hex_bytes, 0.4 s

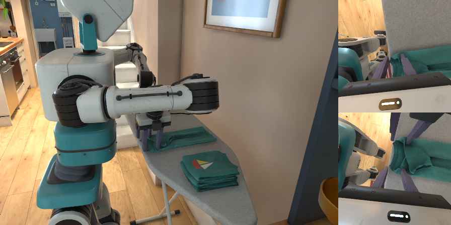R -65 525 909, -10 97 22, 92 0 39, 48. L -105 526 1017, -4 99 -11, 92 8 39, 44. Base. Camera 1434, 1 38 93, 100 -2 0

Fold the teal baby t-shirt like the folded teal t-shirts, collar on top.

7F87FB828800800800A0C803803826800800800A88800800800
